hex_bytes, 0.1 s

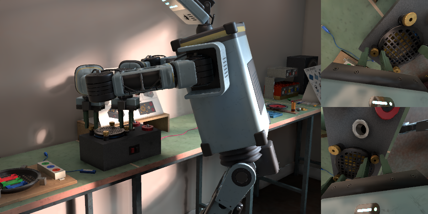R -146 422 1545, 1 100 -1, 95 -1 -33, 32. L -293 422 1549, 0 100 0, 95 0 -30, 32. Base. Camera 576, 0 22 98, 100 0 0

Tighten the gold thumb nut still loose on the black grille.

80A7FC7FD7FE80A57DB618008008007FF7FF57EB60800800800
